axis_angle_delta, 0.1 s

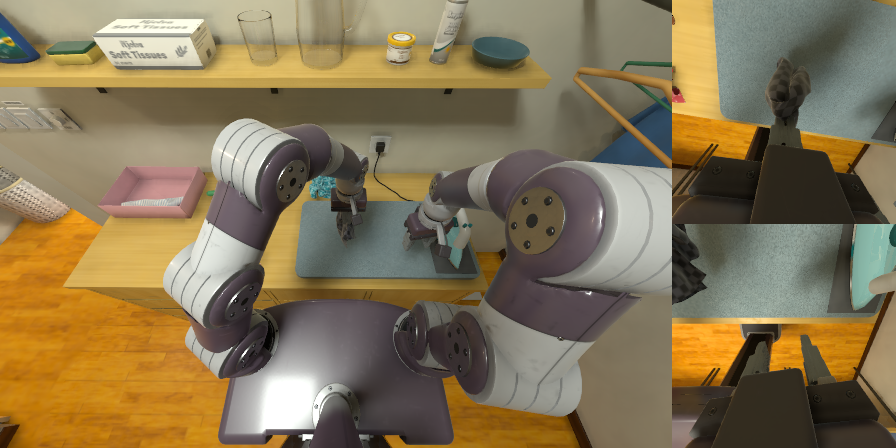R 301 -222 1123, 0 0 -100, 18 -98 0, 46. L 401 -34 1095, 3 0 -100, 0 -100 0, 2. Base. Head 0 57. Camera 11 -1 1673, 54 0 -84, 0 -100 0

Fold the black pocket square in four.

right position: 0.0 0.0 0.0
left position: -1.0 -0.9 -1.1; rotation: -0.18 0.98 0.13 1.1; gripper: 0.4
base: 0.0 0.0 0.0
